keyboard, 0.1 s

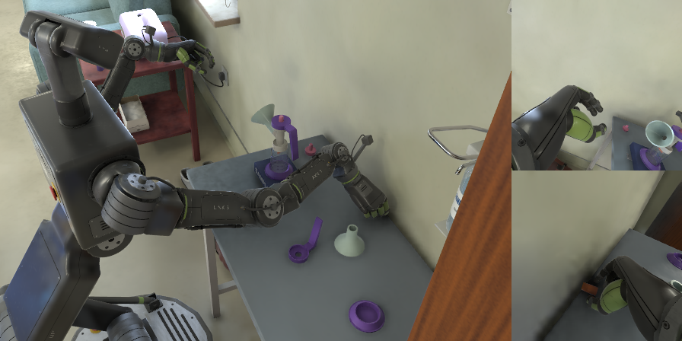R 348 1077 1017, 33 91 25, 59 1 -80, 17, tips 15 24 125, 15 69 125, 6 43 74, -10 40 66, -21 39 60. L -148 839 1382, 76 50 -41, -56 19 -81, 22, tips 15 -28 125, 24 -65 125, 6 -65 125, -10 -40 66, -22 -39 60. Base. Camera 1095, 0 68 74, 100 0 0

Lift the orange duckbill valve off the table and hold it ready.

-
